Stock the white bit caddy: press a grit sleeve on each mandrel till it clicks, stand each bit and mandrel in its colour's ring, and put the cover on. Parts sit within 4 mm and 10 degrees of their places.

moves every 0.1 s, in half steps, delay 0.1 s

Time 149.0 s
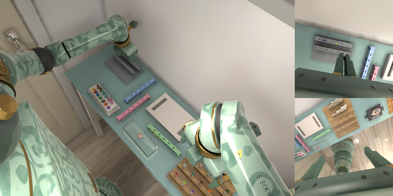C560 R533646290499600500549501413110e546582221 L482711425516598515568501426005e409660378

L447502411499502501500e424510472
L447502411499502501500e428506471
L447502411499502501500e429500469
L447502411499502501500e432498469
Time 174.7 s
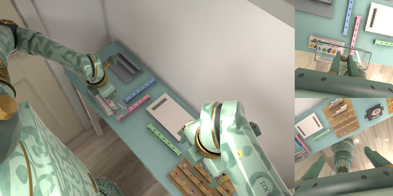C560 R533646290499600500549501413110e546582220 L464700372516598513565500424019e390641389

L448504561
L463506543
L479506524
hold
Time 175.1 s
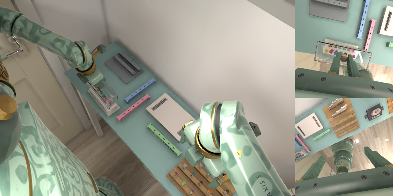C560 R533646290499600500549501413110e546582220 L455701383515598513564500424019e380623392

hold
L500498497
hold
hold
L497512500
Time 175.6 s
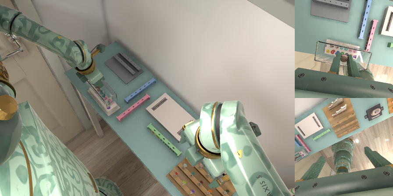C560 R533646290499600500549501413110e546582221 L454701384515598513565500424019e380621393

L499526501
L499538501501500499500
L499542499
L499538499
